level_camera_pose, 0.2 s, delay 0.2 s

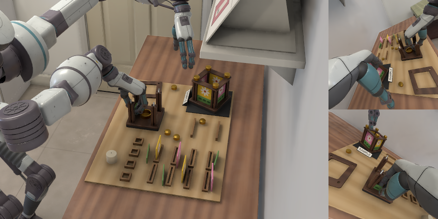R -108 1059 1337, 5 100 1, 97 -5 -23, 0, tips 21 44 153, 33 64 154, 9 65 154. L 71 947 1537, -1 100 -1, -28 1 96, 119, tips 21 14 152, 30 -130 154, 6 -130 154. Base. Camera 1114, 0 62 78, 100 0 0
R473765584505600501597495477000t500500500i500500500m500500500 L518737634499600499472501596119t500500500i500500500m500500500 B500500500

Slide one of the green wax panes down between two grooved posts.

R473765584505600501597495477003t500498500i500502500m500501500
